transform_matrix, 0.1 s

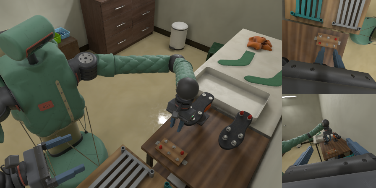R 621 -83 405, 17 98 -7, 98 -17 8, 110. L 674 340 206, 4 -17 -98, -99 -10 -2, 27. Camera 969 -133 928, -54 48 -70, 66 75 1
right matrix: -0.071 0.982 0.173 0.621 0.085 -0.167 0.982 -0.083 0.994 0.084 -0.072 0.405; gripper: 0.110
left matrix: 0.096 -0.995 0.037 0.674 -0.980 -0.101 -0.169 0.340 0.172 -0.020 -0.985 0.206; gripper: 0.027

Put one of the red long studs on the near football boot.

right matrix: -0.073 0.982 0.174 0.620 0.085 -0.168 0.982 -0.083 0.994 0.086 -0.071 0.406
left matrix: 0.116 -0.993 0.013 0.674 -0.992 -0.117 -0.055 0.341 0.056 -0.006 -0.998 0.196
